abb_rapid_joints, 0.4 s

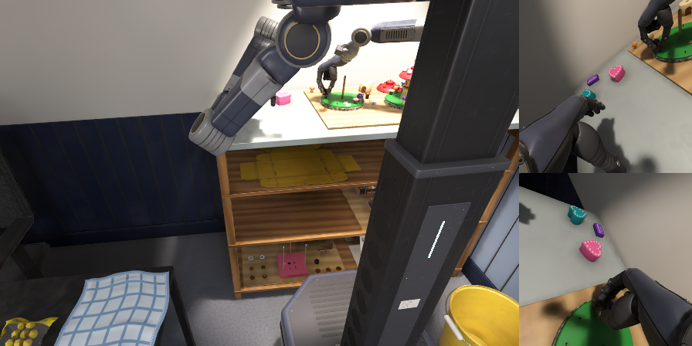R joints 25 82 -94 78 72 -48 18, 582 -13 927, 0 0 -100, 76 65 0, 9, tips 15 34 124, 24 58 125, 7 58 125, -10 40 66, -21 39 60. L joints 71 46 -73 130 36 -98 32, 407 234 975, 0 0 -100, -100 0 0, 96, tips 15 12 123, 21 -106 124, 4 -106 125, -13 -107 122, -28 -104 102. Torso joints 585. Base. Camera -532 367 1303, 83 -8 -55, -11 -99 -3
T_ROB_R: MoveAbsJ [24.6,81.7,-94.3,77.7,71.9,-48.3,18.1], vmax, fine, tool0;
T_ROB_R: g_MoveTo 8.7;
T_ROB_R: Set_thumb [15.4,34.5,124.3];
T_ROB_R: Set_index [24.0,58.0,125.4];
T_ROB_R: Set_middle [6.7,58.3,125.5];
T_ROB_R: Set_ring [-10.1,40.4,65.9];
T_ROB_R: Set_little [-21.4,39.0,59.7];
T_ROB_L: MoveAbsJ [71.1,45.7,-72.9,130.4,36.1,-97.7,32.1], vmax, fine, tool0;
T_ROB_L: g_MoveTo 96.0;
T_ROB_L: Set_thumb [15.0,12.0,123.1];
T_ROB_L: Set_index [21.1,-105.7,124.2];
T_ROB_L: Set_middle [4.0,-106.2,125.3];
T_ROB_L: Set_ring [-12.6,-106.9,121.5];
T_ROB_L: Set_little [-28.2,-104.4,102.2];
Set_torso [584.7];
Set_base [0.0,0.0,0.0];

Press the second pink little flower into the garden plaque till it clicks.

T_ROB_R: MoveAbsJ [24.5,80.8,-94.7,77.2,71.3,-47.6,17.9], vmax, fine, tool0;
T_ROB_R: g_MoveTo 0.6;
T_ROB_R: Set_thumb [14.5,40.8,124.4];
T_ROB_R: Set_index [24.0,50.0,125.5];
T_ROB_R: Set_middle [6.7,50.7,125.5];
T_ROB_R: Set_ring [-10.2,40.7,66.4];
T_ROB_R: Set_little [-20.8,38.7,59.2];
